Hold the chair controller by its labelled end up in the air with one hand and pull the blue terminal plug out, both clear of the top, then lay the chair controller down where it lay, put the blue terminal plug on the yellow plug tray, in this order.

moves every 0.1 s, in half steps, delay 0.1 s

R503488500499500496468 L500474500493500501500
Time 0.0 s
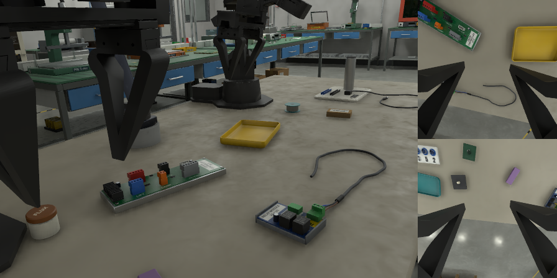C520 R481524292498600501549500587066 L514529404500600502550498586066

R500492520499504496500 L499476499486502505500
R495498552497508494500 L499480501473506509500
R487506590499512493500 L497480503462510515500
R484512619497514491500 L499482504453512518500
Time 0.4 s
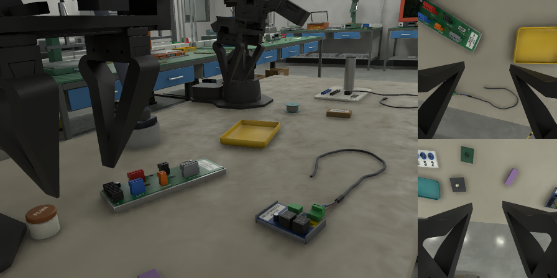C520 R480525297498600501554500584035 L513531404497600495553506585066

R479518631499516493500 L499488504450512520500
R478524633499518493500 L497490503447512520500
R476528634500518494500 L494492503447512520500
R478532633500518494500 L494490500446512519500
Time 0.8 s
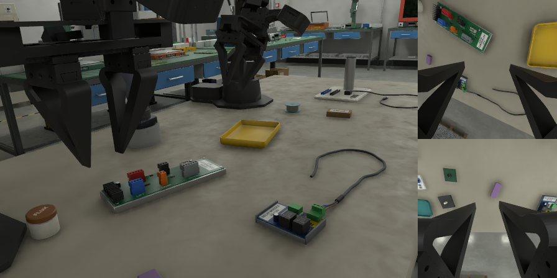C520 R477530317500600500563500578034 L512536405485595473557530576066

R478534633499516496500 L494490500446512522500
R478536633499516496500 L493492501447512520500
R478540630499516496500 L496492501449510522500
R478548627499516499500 L496492501449510522500
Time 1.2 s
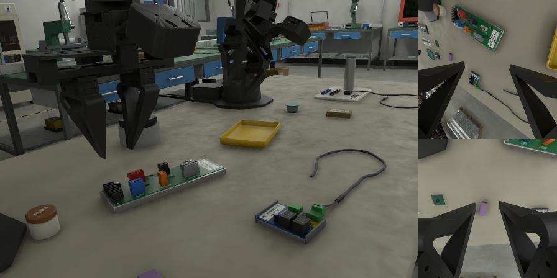C520 R473538340500600500572500569034 L510540406471582451560556558066

R480554623497516500500 L496496501449508522500
R480558620497516500500 L499498501450506523500
R481560613497514500500 L501502501459504521500
R483562603497512497500 L501504501469500519500
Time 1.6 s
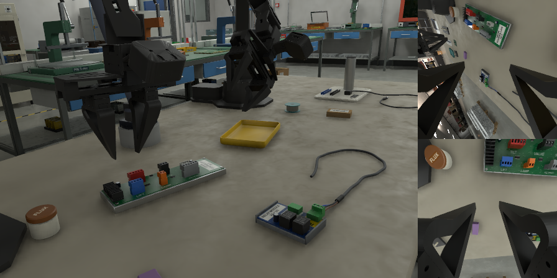C520 R470546357499600498578501562034 L509544407460567438558571540066

R486558580500510497500 L501500499480498517500
R491550554500506497500
R495534530
R500518514 L503492497497498503500
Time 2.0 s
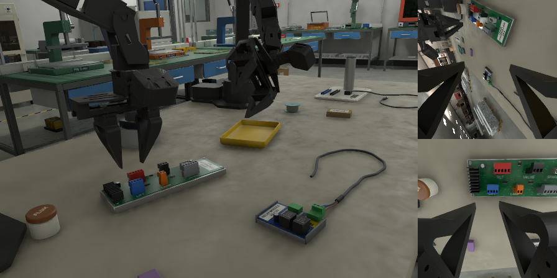C520 R468555367500600498581501559034 L509545407456560433553577534066

hold
hold
R500502506
R500518511504504496500
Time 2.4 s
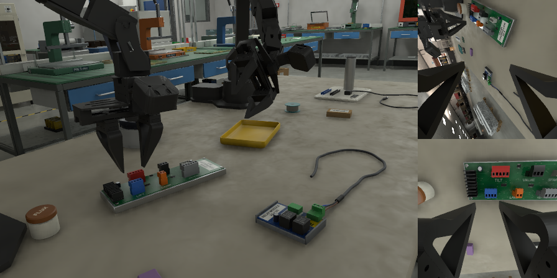C520 R468556367500600498581501558034 L509545407456560433553578534066

R500536520507508493500
R500542520507508493500
R500536514506506494500
R500522508
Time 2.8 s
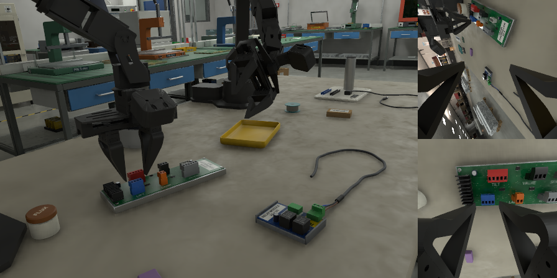C520 R468562369503600501583497555034 L509545407456560433553578534066

hold
hold
hold
R499500504501500501485
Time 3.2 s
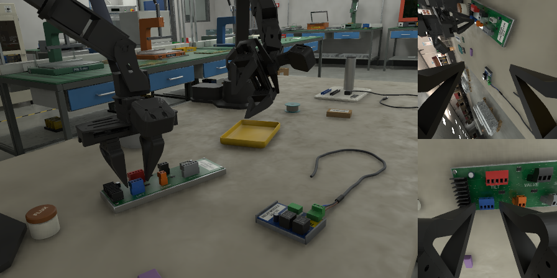C520 R468563370503600501584497555034 L509545407456560433553578534066

hold
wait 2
R503498503
R503504503
R503510503
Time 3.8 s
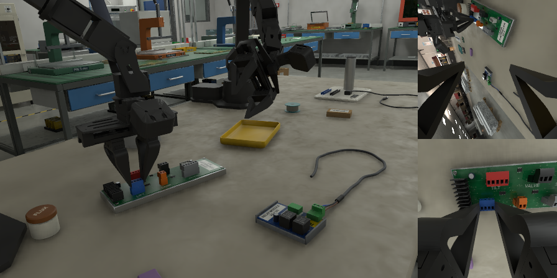C520 R468563370503600501584497554021 L509546407456560433553578534066

R503510503
hold
hold
R501506501501500499490
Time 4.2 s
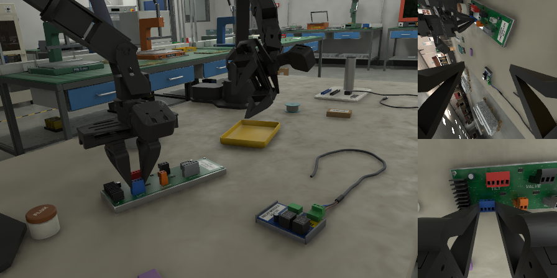C520 R468564370503600501584497554021 L509546407456560433553578534066

R501506501501500499490
R501506501501500499490
hold
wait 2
R507472504503500494500 L489458491487502504500
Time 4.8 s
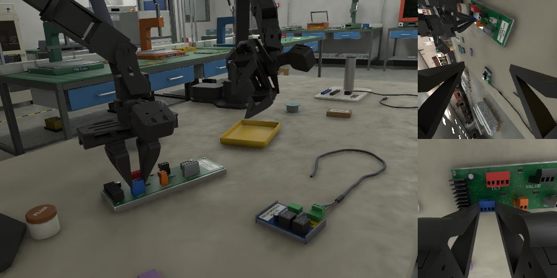C520 R468564370503600502584497554020 L509546407456560433553578534066

R510436507507500490500 L473428484477502508500
R510396507513500485500 L465408478470504512500
R513364507517500478500 L461396477469504514500
R513358507522498471500 L466408480473504512500
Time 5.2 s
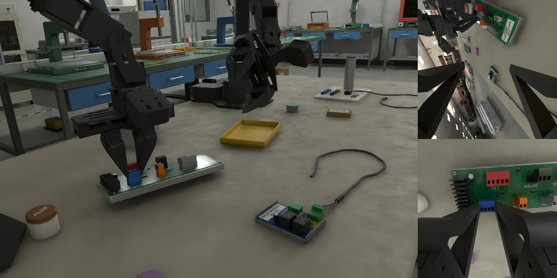C520 R467555370506600504583493555020 L505540405453552429550582527066

R510370502522500471500 L478422480476502509500
R507400502519500473500 L485436484
R507428502514500480500
hold
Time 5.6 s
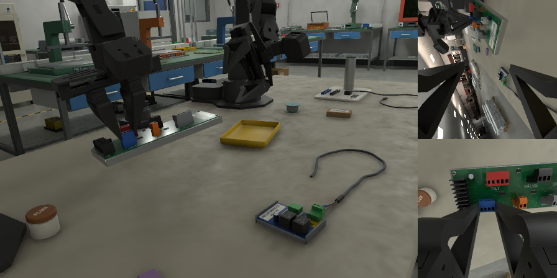C520 R467541369516598512582480554020 L503535403451546426547586522066

R508468503
hold
hold
hold
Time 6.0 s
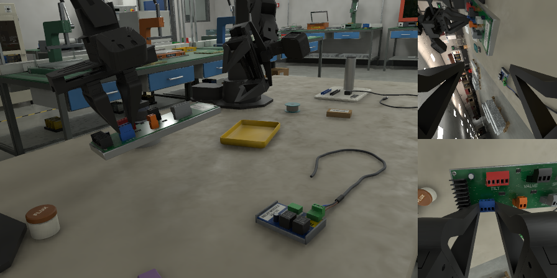C520 R467540369517598513581478554020 L503535403451545426546586522066

L482488484487502515476
L469514471483502528500
L449530447480502539500
L436528428479500542500
L432508424481498532500
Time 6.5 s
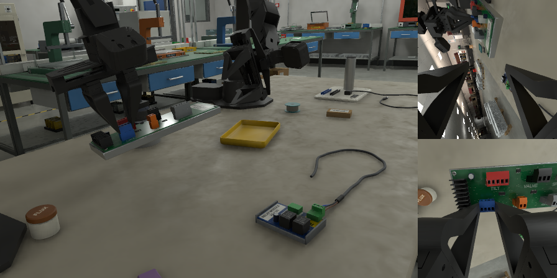C520 R467540369517598513581478554020 L499540399445534424536592515044

L439490431486498520500
L458482451
hold
hold
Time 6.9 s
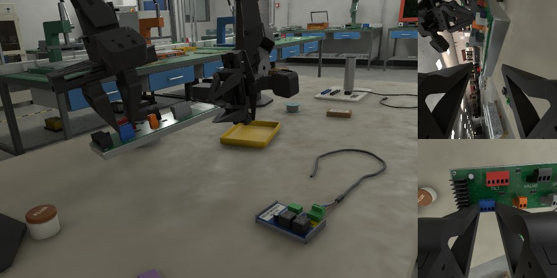C520 R467540369517598513581478554020 L491542390443524422525596511042

hold
L497476491496500501460
L497476491496500501460
L497476491496500501460
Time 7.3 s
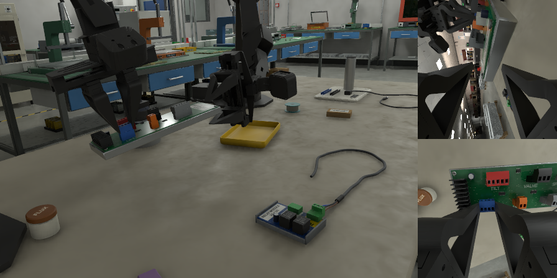C520 R467540369517598513581478554020 L491542389443524422525596512038

L497476491494500500467
hold
hold
hold
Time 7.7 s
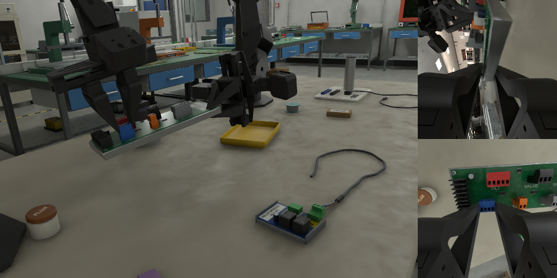C520 R467540369517598513581478554020 L491543389443525422525596512014

hold
L496476493493500501518
hold
hold
hold
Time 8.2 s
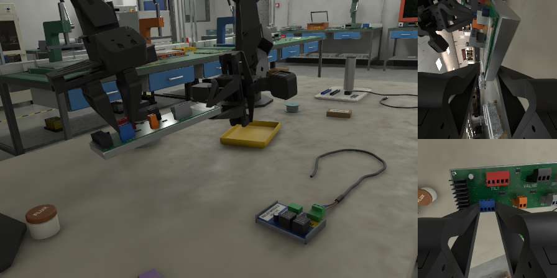C520 R467539369517598513581478554020 L491542389444524421525596512031

hold
hold
L490478498494508500500
L482480504492518500500
L472482511490528501500
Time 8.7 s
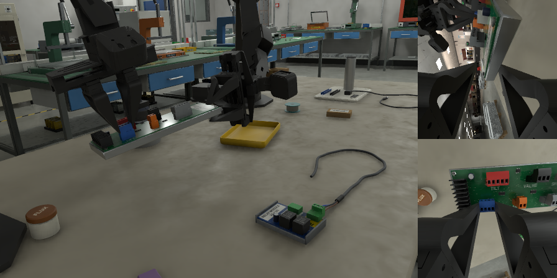C520 R467539369517598513581478554020 L490543390441524423526596511032

L466482514487534501500
L467484515487532501500
L470484512487528501500
L479482507490520501500
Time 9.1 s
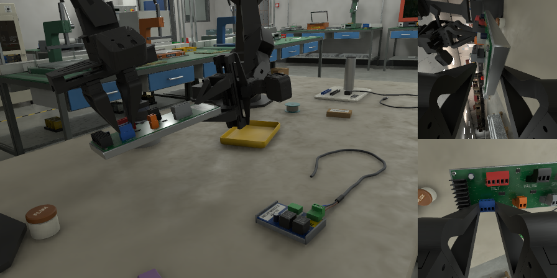C520 R467539369517598513581478554020 L485543393430522432527596503032

hold
hold
hold
hold
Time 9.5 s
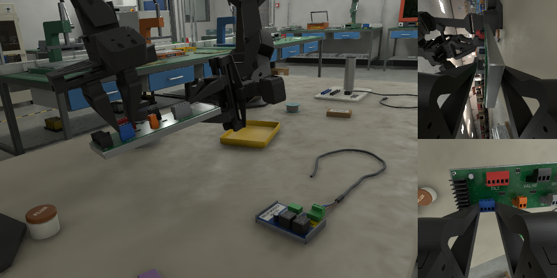C520 R467539369517598513581478554020 L482544394425521437527596500032

L503476492494500503468
hold
hold
hold
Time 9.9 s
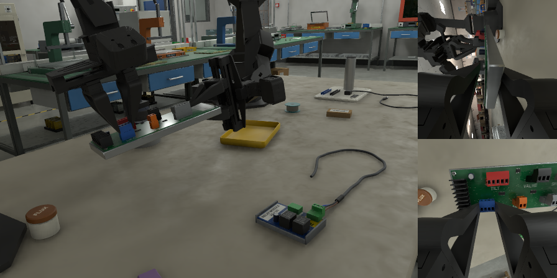C520 R467539369517598513581478554020 L482544394425521437527596500014

hold
L503474492
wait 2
R514478506501502499500 L507488493502498493500
R515476507496502504500 L511504497509498486500
R518474510493502510500 L517518500515496478500
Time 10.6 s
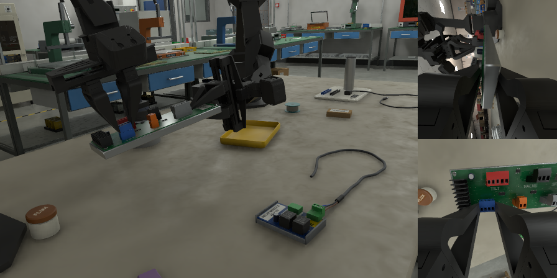C520 R467539369515598512582480554020 L482545394426524437528596503014

R521472513491502511500 L520522503515496475500
R518470513494502506500 L518522505
L515526505507498482500
L513530504
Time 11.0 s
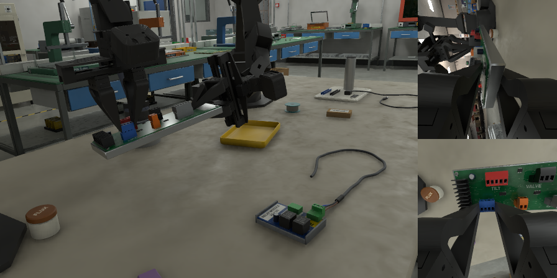C520 R468539369507600506583491554020 L484545394428532438534594508015

hold
R515472510507500490500
R513472510513500482500
R511470509522500471500
R510468507529498461500
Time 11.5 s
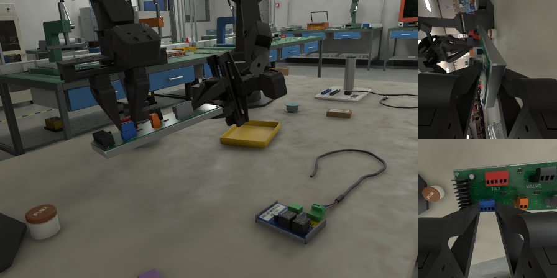C520 R468539369508599506583490554020 L484545394429533438536593508016

R508466506530498460500
R510468507519500476500
R513470510503502497500
R514472512488502514500
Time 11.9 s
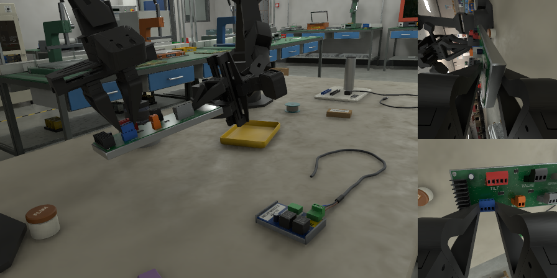C520 R467539369520597516581475553020 L484545394429533438536593508016

R517474512484502521500
R515474510494502506500
R514472509510500485500
R511470509523498466500
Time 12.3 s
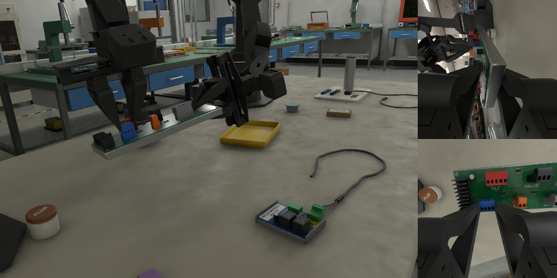C520 R467539369510599508583488554020 L484545394429533438536593508016

R508468506529498458500
R508466506526498464500
R508468506519500473500
R510468507
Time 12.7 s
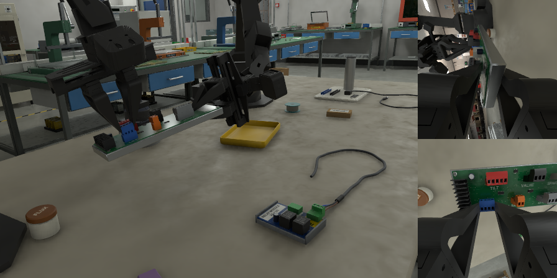C520 R467539369523596517580471553020 L484546394429533438537593508016

hold
R511470509507500490500
R511472509499500501500
R514472512491502514500
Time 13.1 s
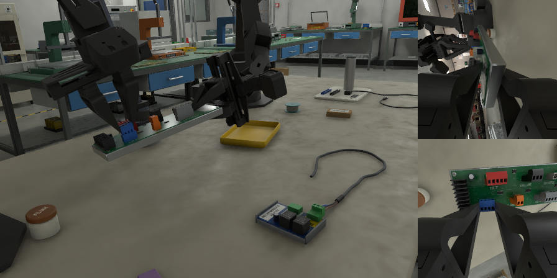C520 R467539369524595518579470553020 L484545394429533438537593508016

R517474512483502525500
R521476513478504527500
R515484510483502520500
hold
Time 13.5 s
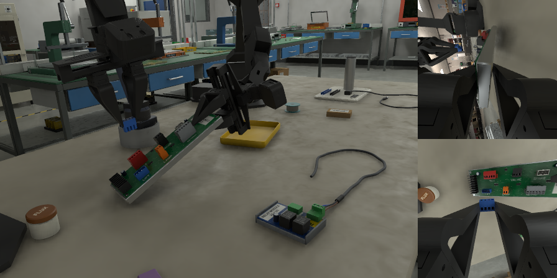C520 R469537370510599507584488553020 L485552396431539439540591512014

hold
R507488507
R506488509503498497500 L500474492494500503500
R501488510502488493500 L485480481491502508500
R498488513502474490500 L469486471488506511500
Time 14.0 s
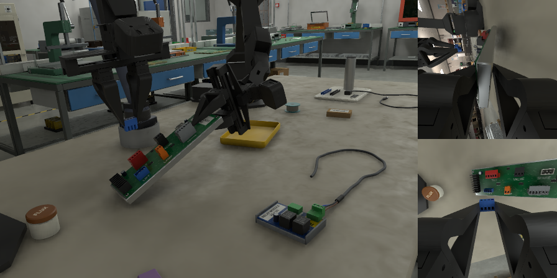C520 R469537370508600505584491554020 L485552396431539439540591512014

R494490520500462486500 L465490467487506513500
R491492522500458486500 L468486473
R493494518500466489500 L476480481
hold
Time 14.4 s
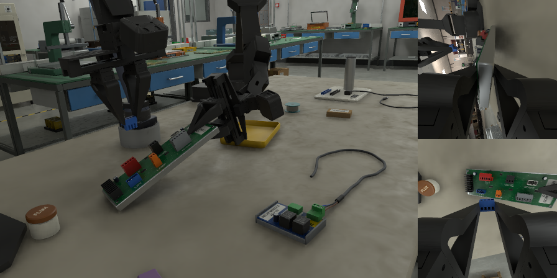C520 R468537373511599507570487570020 L481556393428535440537592510014

L492466486491502506500
hold
hold
R498492510502490493500 L492456483490502496540
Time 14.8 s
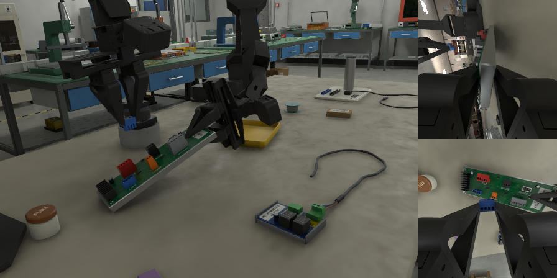C520 R468538373512599507568487572020 L481557393427535441536593510013

R497494517500484492500 L490450481490500487540
R494496523500478489500 L489446477490500479540
R494498525499474490500 L485436479488502473539
R490504532499466490500 L481432480484506466500
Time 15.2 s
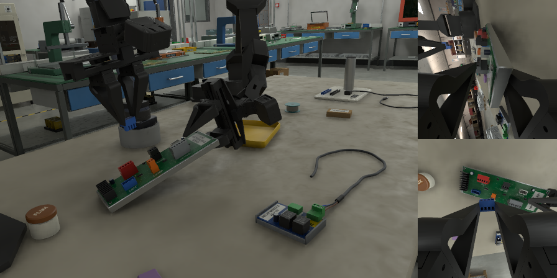C520 R467538375514599507563486577020 L481558392430541441543589512041

R485510539496458490500 L483440483482510459500
R482514548496454490500 L486452486482514456500
R481514552495452489500 L490460490482516456500
R482510548497456489500 L497466497482518459500
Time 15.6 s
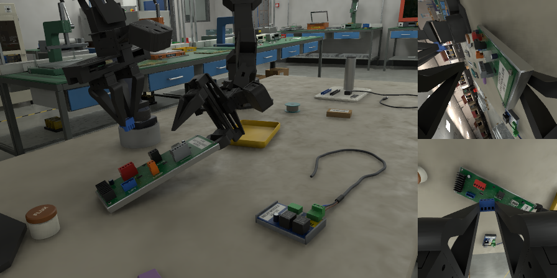C520 R465541381517598508542486590020 L480559391439556444564576506066

R488506534499468490500 L504472504484518463500
R494502520 L503466503485514473500
R498498510500492497500
hold
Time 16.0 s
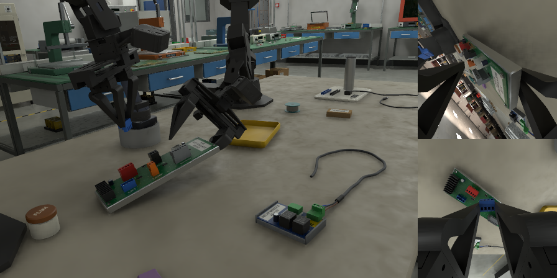C520 R463542385519598510530485594020 L481562393445565447576565499066

hold
R511494509501486496500 L509456497490500498500
R521492513500474492500 L524464505492498497500
R531492515500464489500 L535472513
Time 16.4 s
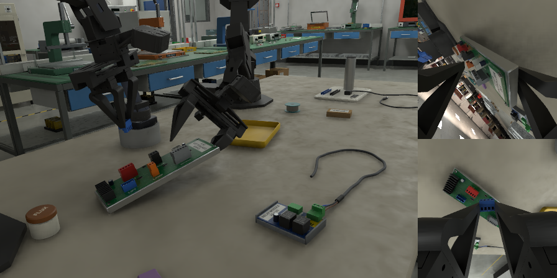C520 R463542386519598510523486596020 L482563394446566448578563498066

R537488515500460486500 L542476515494498497500
R541486513502456484500 L542476512
R539484515502456484500 L538476511494500497500
R535484513503462486500 L535470513
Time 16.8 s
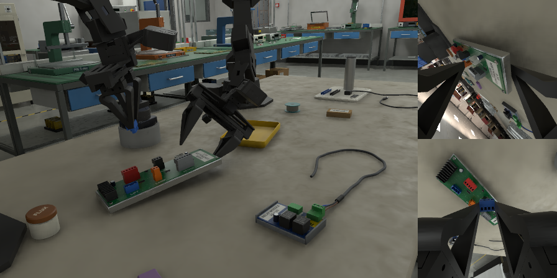C520 R467543387521597512501487599020 L487566398447568449579561499066

R530486510503472489500 L534462512
R522486509 L525458506
L517460500
hold
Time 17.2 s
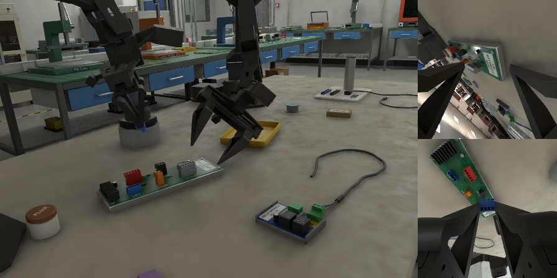C520 R470543387523596515485488598020 L492567401448568449580560499066

hold
R524486522504494496500 L530438499493498501500
R533486537503490494500 L558414502494498500500
R543486547504488493500 L579400501
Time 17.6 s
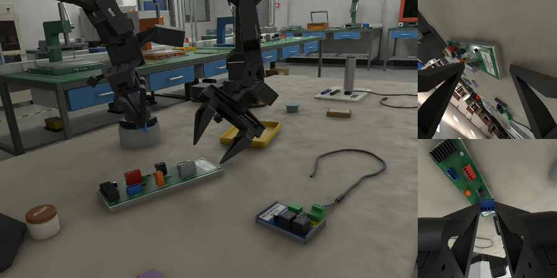C520 R470543388523596516483488598020 L493566402448569450580560499066

R546486550504488493500 L589404497493496498500
R547486552504486493500 L582414496
R550486557504486493500 L576416496492498497500
R565486573503482492500 L593410496492498497500
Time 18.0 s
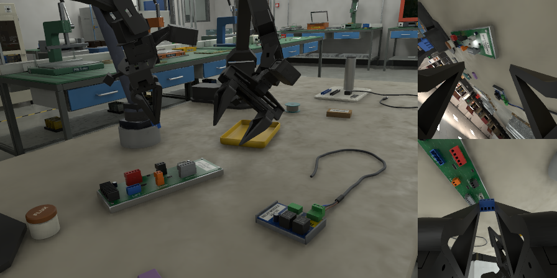C520 R477543394523596517477488597020 L505557403449569450580560501066

R582486591502476490500 L620406498493496498500
R594488606502470490500 L643408501494496497500
R598490613502468490500 L657414504496494499500
R601492616503468489500 L658426506499496499500
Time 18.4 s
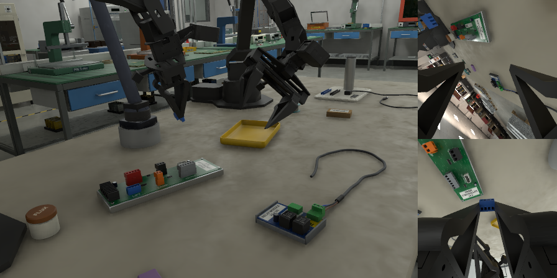C520 R488543406524595519465490593020 L522550404449570450580560503066

R600494618503470489500 L653436505500496500500
R601498616503470489500 L636446505
R601500616503470489500 L615460503500496500500
R601506613503470489500 L576468501499498499500
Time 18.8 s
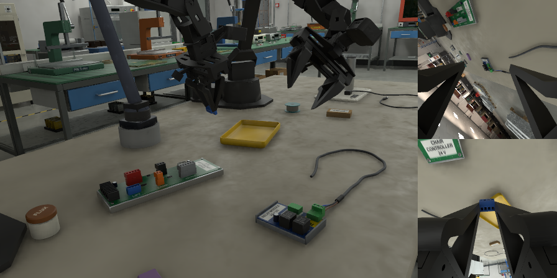C520 R506546425524594523448493585020 L547543406450571451580560506066

R601510611503470489500 L541472496
R593518599504472490500
R581522583504476490500
R563520562506484492500
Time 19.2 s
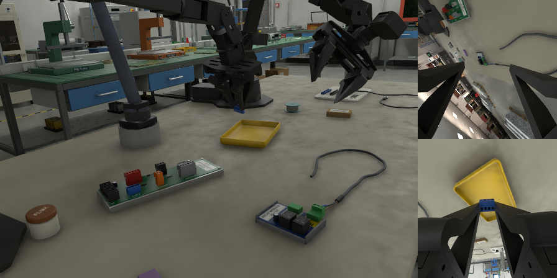C520 R520553440523594526435495576020 L552542407450572451580560506066

R546512542504490493500
R529498525
hold
hold
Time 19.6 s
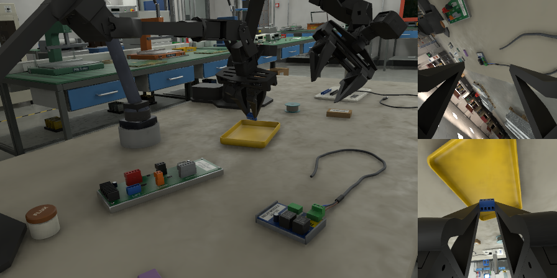C520 R525558445523594527432496573020 L552542407450572451580560506066

hold
R513502507506500494500
R517528509504502493500
R514542509
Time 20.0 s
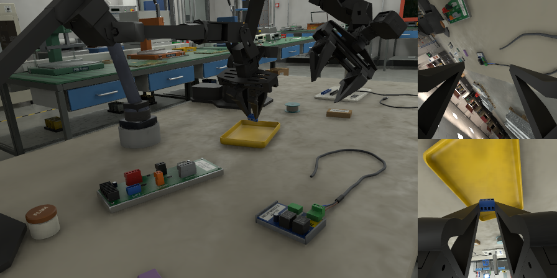C520 R525558445524593528432496573020 L552542407450572451580560506066

R510538504
R507516504
hold
hold
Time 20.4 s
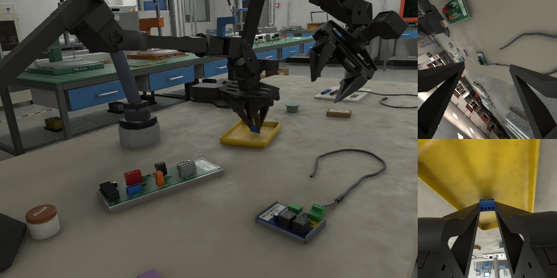C520 R526566446525593528432496573020 L552542407450572451580560506066

R503486503503502497500
hold
hold
hold
R501486501503500497516
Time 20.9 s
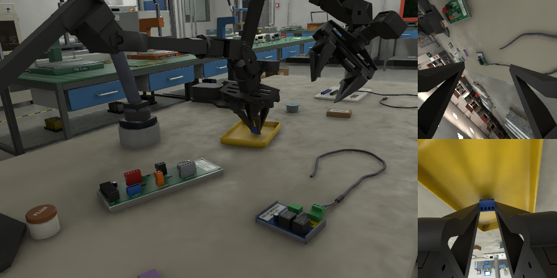C520 R527566446525593528432496574020 L552541407450572451580560506066

hold
hold
hold
R504468504
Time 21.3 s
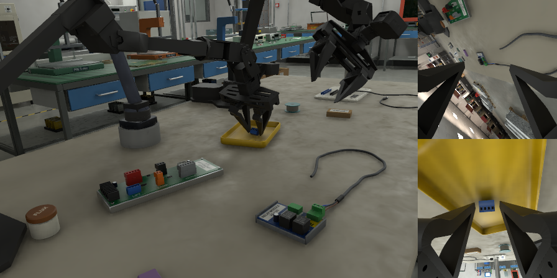C520 R526568445525593528432496574036 L552541407450572451580560506066

R501438504506500494500
R497400500507500493500
R489358494
R483320491507500490500
R482310490509500489500
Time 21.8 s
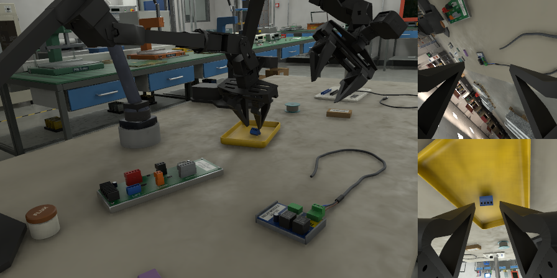C520 R524555444525593527432496574036 L552541407450572451580560506066

R482322490509500489500
R487358498
R493392504
hold
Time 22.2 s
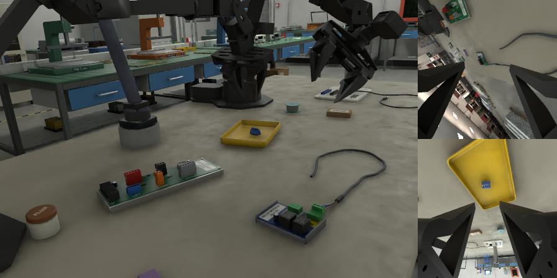C520 R522543442526593528432497574036 L552541407450572451580560506066

hold
hold
hold
hold
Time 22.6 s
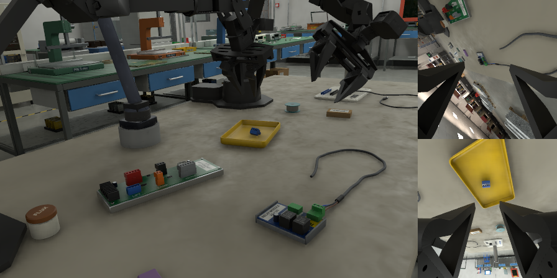C520 R522543441525593527432497574036 L552541407450572451580560506066

hold
hold
hold
hold
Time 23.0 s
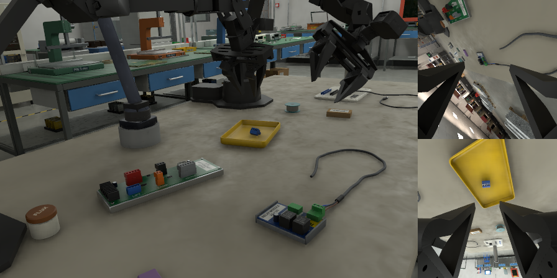C520 R522543441525593527432497574036 L552541407450572451580560506066

hold
hold
hold
hold
hold
hold
hold
hold
hold
hold
hold
hold
hold
hold
hold
hold
hold
hold
hold
hold
hold
hold
hold
hold
hold
hold
hold
hold
hold
hold
hold
hold
hold
hold
hold
hold
hold
hold
hold
hold
hold
hold
hold
hold
hold
hold
hold
hold
hold
hold
hold
hold
hold
hold
hold
hold
R500444508
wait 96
done
